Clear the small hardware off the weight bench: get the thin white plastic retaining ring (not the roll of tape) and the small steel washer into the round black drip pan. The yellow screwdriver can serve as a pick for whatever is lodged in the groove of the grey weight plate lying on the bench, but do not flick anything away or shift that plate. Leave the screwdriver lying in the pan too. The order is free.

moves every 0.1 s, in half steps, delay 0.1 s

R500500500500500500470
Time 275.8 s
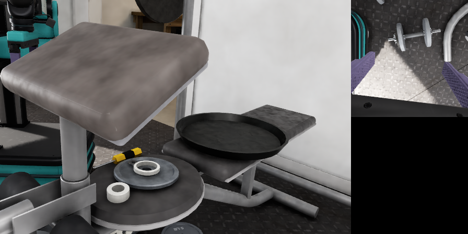C519 R382566504500600500505500400128e375498527

R517504496498506497500
R544512490496514493500
R571522483493524490500
R586526478491530487500
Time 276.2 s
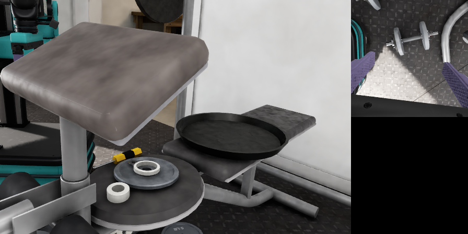C519 R390568502504600497495497400112e379500527

R594528475489534483500
R599528474489534483500
R599528474489534483500
R599528474489534483500
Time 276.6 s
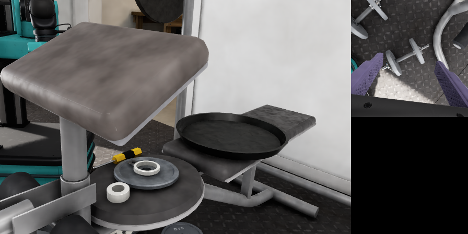C519 R411575496512598488471492405098e391506528

R596526471489534483500
R594526468489534483500
R593524463489534483500
R593520459489534483500
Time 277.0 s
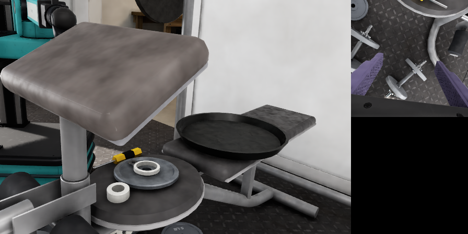C519 R430580490518595476447489416098e405512528

R591518453489534483500
R588516448489534483500
R584514443489534483500
R581512438489534483500
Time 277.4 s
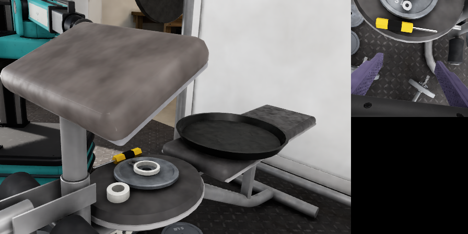C519 R449584479521591464426491433098e420518525

R579508434489534483500
R577506431489534483500
R574510428489532483500
R576514427490528485500
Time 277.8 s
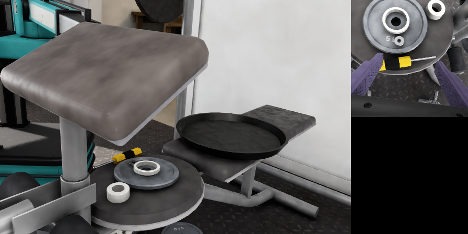C519 R465586465521585452411496454098e435524518

R580522429493520490500
R578530433
R568540444
R556544462
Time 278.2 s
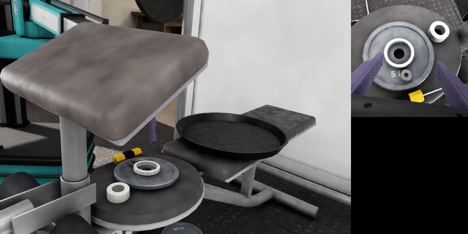C519 R481592451520583448407498462098e451531506

R540540477499500498500
R524530486
R512518492
R505508497
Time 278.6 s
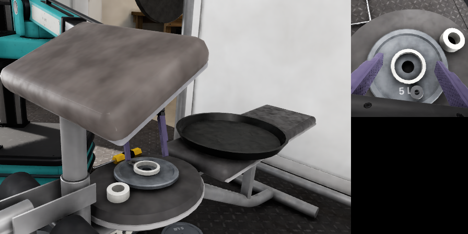C519 R487599447520583447407499462098e457537502

hold
hold
R501512497
R500524493498500501500
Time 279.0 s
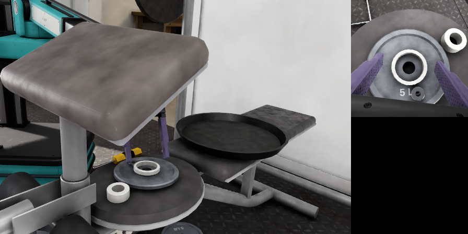C519 R487600447520583447407499462098e457538502

R500528493
R499520498
R498512501
hold
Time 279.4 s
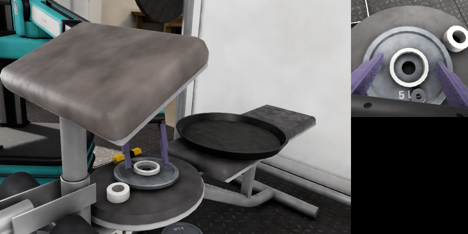C519 R487604446520582447407498462098e457542502

hold
hold
R502500499500500500469
hold
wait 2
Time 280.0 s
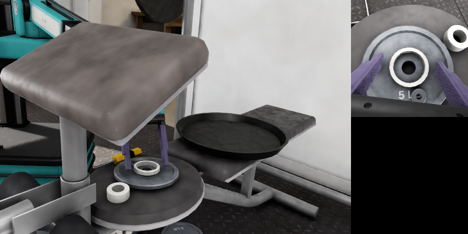C519 R487604446520582447407498462098e457542502

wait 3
R500500500500500500492
hold
hold
R500472500
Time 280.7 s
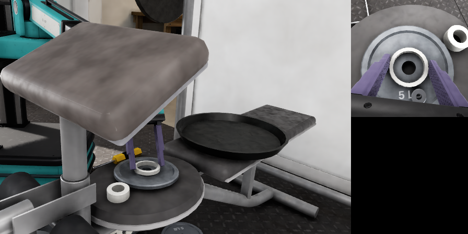C519 R487604446520582447407498462073e457542502

R502446503
R516424516500496500500
R536420529500490500500
R558436546503486501500
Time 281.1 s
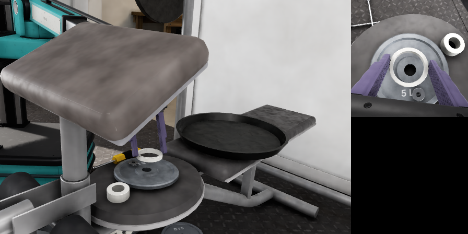C519 R491591449522582447409498459073e459530504

R577462559503482501500
R585484568502480499500
R587496571502480499500
R587502571502482499500
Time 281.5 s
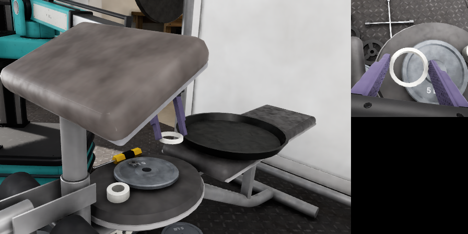C519 R507586462528583452415499448073e470525513

R589502570502482499500
R590502572502480499500
R587502571503480501500
R587502571503482501500
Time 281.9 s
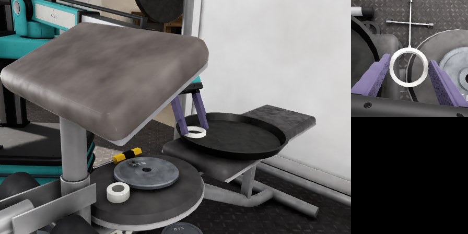C519 R526586477534584457423499436073e482525523

R587502571502482499500
R587502571502480499500
R584504571502480499500
R583512569502482499500
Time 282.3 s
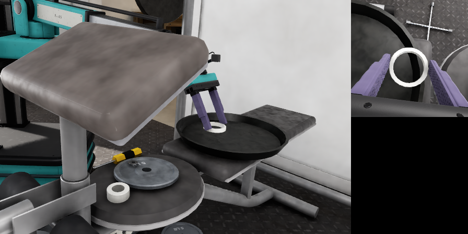C519 R544587492540584463432500427073e496525532

R577520564502486499500
R561532551
R542538537502496499500
R523536520
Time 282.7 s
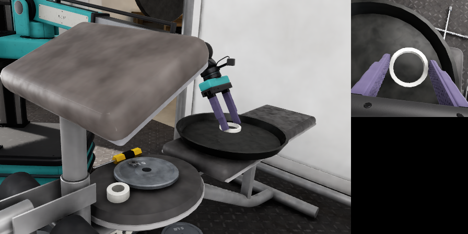C519 R557593503542584467437501422073e506531539

R514528510
R505516504
R501506502
hold
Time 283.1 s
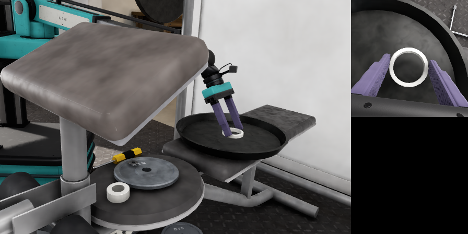C519 R559597504543584467437501422073e507534540

hold
R500500500
R500504500
R500506500
R500508500
R500506500
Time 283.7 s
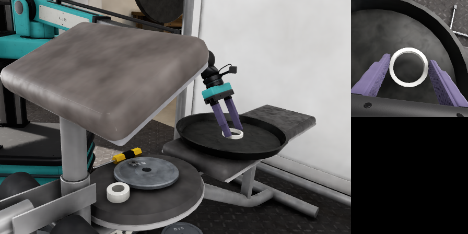C519 R559598504543584467437501422073e507535540

R500506500
R500506500
R500506500
R500508500
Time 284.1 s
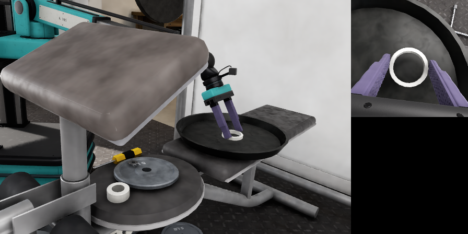C519 R559599504543584467437501422073e507537540

R500508500
R500500500
hold
hold
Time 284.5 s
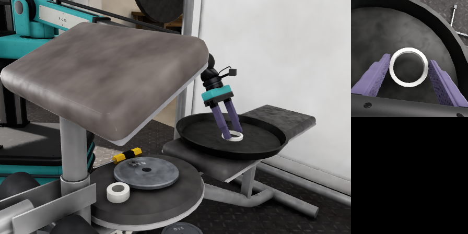C519 R559599504543584467437501422073e508537540

hold
hold
hold
R500500500500500500521
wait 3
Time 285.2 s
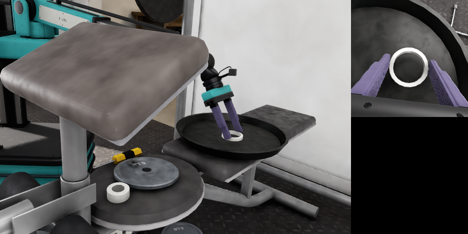C519 R559599504543584467437501422083e507537540

hold
hold
R499474498500500500493
R491448494
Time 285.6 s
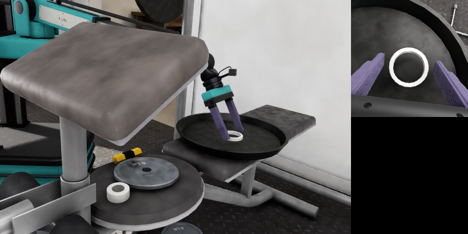C519 R559598504543584467437501422094e507535540

R464438479500508500500
R435448462498514501500
R416466448498518501493
R406484440500520500500
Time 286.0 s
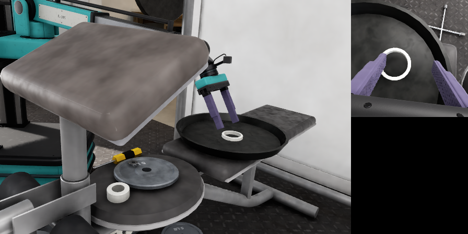C519 R547587497539584463431500427082e498526536

R404498440500522500493
R401502439498522501500
R402502441498522501493
R404502440498522501500
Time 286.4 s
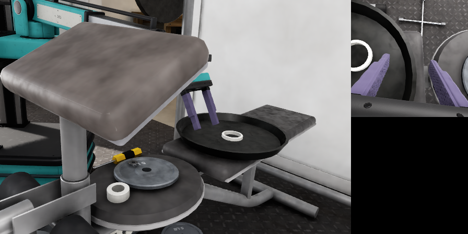C519 R527587485533584457421500439068e483526530

R404502440498522501493
R402502441498522501500
R402502441498522501493
R402502441499522503500
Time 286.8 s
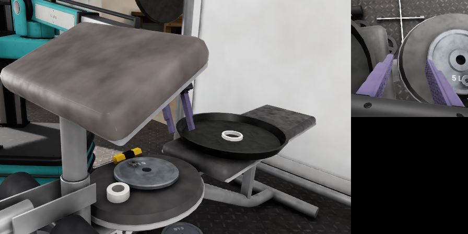C519 R506587472526584452412500452054e469526522

R402504441499522503493
R403510443498522501500
R410526445498520501500
R422542454500520500500
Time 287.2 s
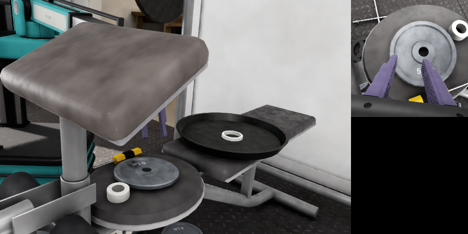C519 R486590460518583448406499466047e456528515

R443556466500516500500
R465558480498510501500
R483546490498504501497
R492532496
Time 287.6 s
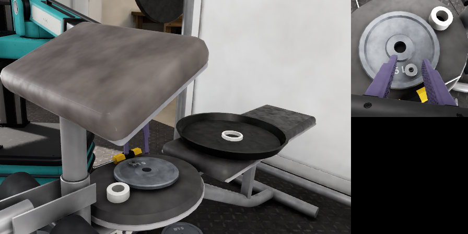C519 R477601455513583446404499474047e452538511

R496516498
hold
hold
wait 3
R500502500
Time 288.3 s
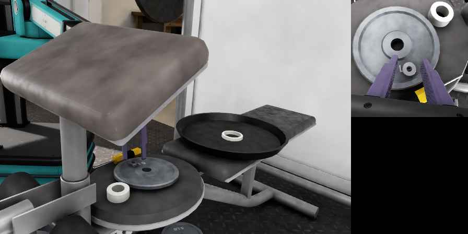C519 R477603455513583446404499474044e451540511

R499506498500502500500
R499508498
R499508498500502500500
R499506498
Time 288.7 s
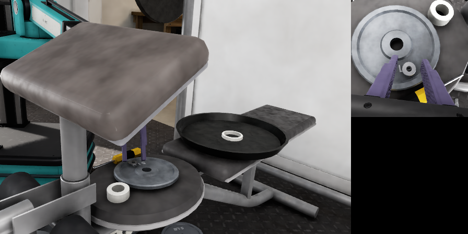C519 R477605455513583446403499475044e451541511

R499506498
R499506498
R500508500
R500508500
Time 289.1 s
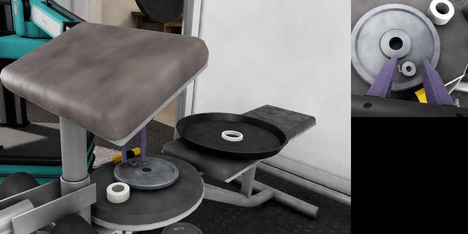C519 R477606454513583446403499475044e451542510

R500500500
hold
hold
hold
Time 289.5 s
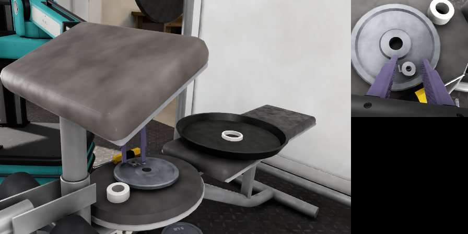C519 R477606454513583446403499475044e451542510

hold
hold
R500500500500500500480
hold
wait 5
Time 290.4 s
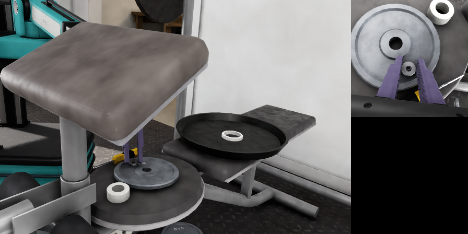C519 R476606454513583446403499475027e451542510

hold
R502474499
R505444504
R520420518501496502500
R536418536501490502500
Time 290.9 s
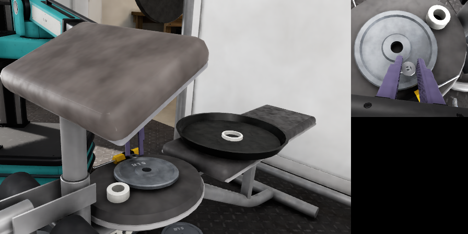C519 R478596456513583446403498474027e452534512

R559438554502486499500
R573466569502484499500
R583488579502482499500
R584498581502482499500
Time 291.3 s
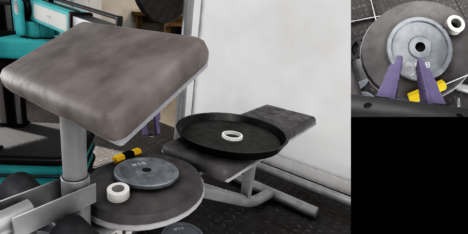C519 R492587469519584449407499463027e461525522

R584502581502482499500
R587502581503482501500
R587502581503482501500
R584502581502484499500
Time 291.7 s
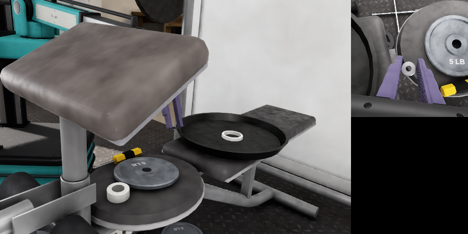C519 R510587486525585453412499452027e473525534

R582502582503484498500
R582504582503482498500
R582514578503482501500
R576526572503484501500
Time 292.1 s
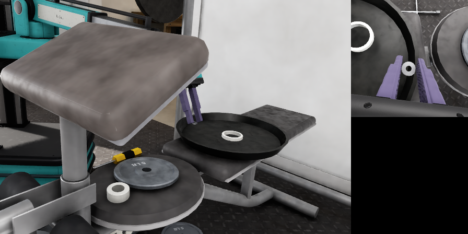C519 R527589503531585458419500442027e485526546

R558538557502490499500
R539546539
R523542523
R511532509500498500500
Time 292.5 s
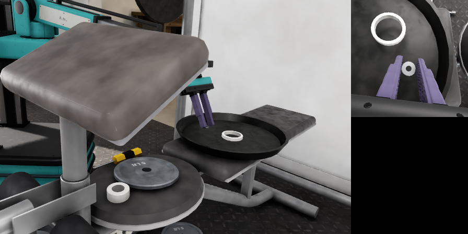C519 R537597512533585459421501438027e492534553

R505520504
R502514503
hold
hold
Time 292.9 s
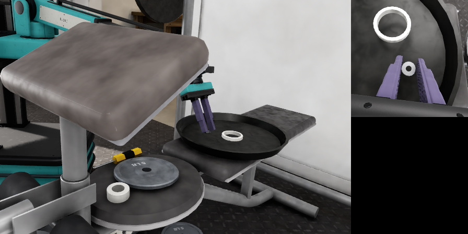C519 R537600513533585460422501437027e492537553

hold
R500500500500500500514
hold
hold
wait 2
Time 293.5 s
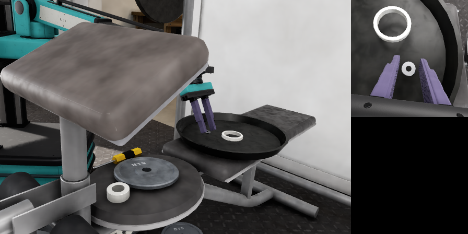C519 R537600513533585460422501437041e492537553

hold
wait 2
R498472497500502500500
R491446494500506500500
R474438484502520499500
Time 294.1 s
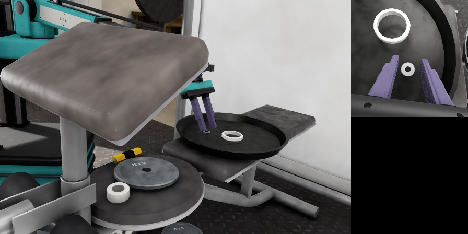C519 R537595512532585459421501439041e492532553

R456450472502532499500
R444466463502538499500
R437480461499540498500
R436492459499540498500
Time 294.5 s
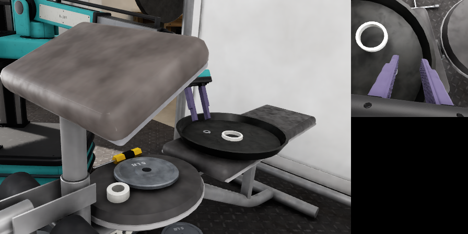C519 R526587506522585453408502461041e489525551

R434500460502538499500
R434502460502538499500
R434500460500540500500
R434502460500540500500
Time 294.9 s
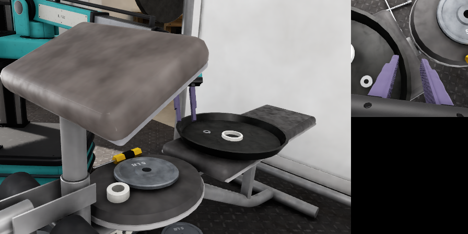C519 R512587497509585449401504488041e484525546

R435502462502540499500
R433502461502540499500
R434500463500538500500
R434502463500538500500
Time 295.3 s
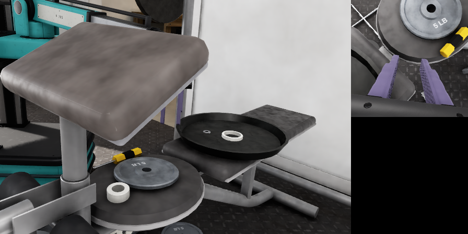C519 R498587489495586449402505517041e481525539

R434502463502540499500
R436506463502540499500
R436510463500538500500
R438522465500538500500
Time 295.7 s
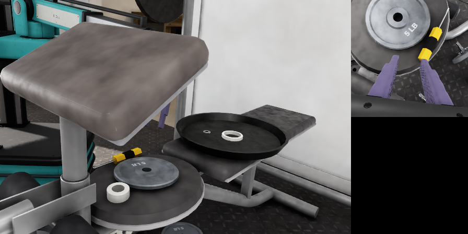C519 R484589481482586453410505544041e477526530

R443530469499538498500
R453542477501534497500
R464550483502528499500
R478546489500516500500
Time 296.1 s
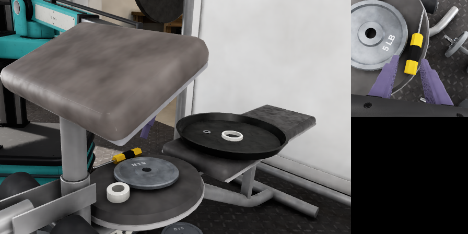C519 R474597476472587459424506564041e475533521

R490532492
R496516498500500500500
hold
hold
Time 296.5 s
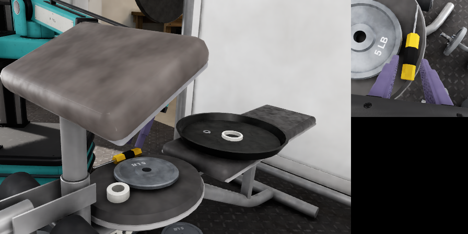C519 R473602475471587459425506566041e474537520

hold
R500518500
R500536500
R500540500
R501530502
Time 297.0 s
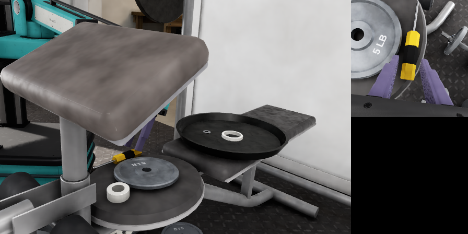C519 R473606475471587459425506566041e474542520

R501516502500502500500
hold
R500500500500500500500
hold
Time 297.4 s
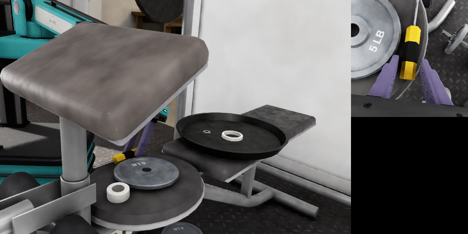C519 R473609475471587460426506567041e475544520

hold
R500498500500500500460
hold
hold
hold
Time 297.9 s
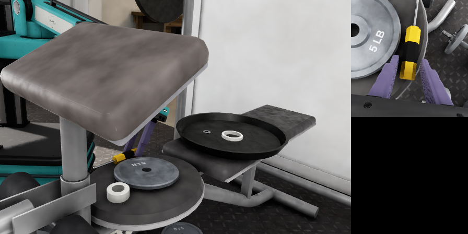C519 R473609475471587460426506567041e474543520

hold
hold
hold
hold
R500474500
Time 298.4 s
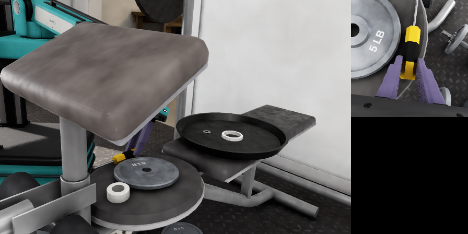C519 R473609475471587460426506567027e474543520

R503444501500498500500
R513416508500492500500
R530408519499484503500
R554422536499472503500
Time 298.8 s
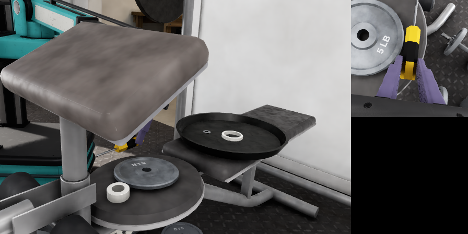C519 R476594477473587458422506562027e475530522

R575446550499464503500
R589474560499462503500
R593490562498462501500
R594500564500462500500
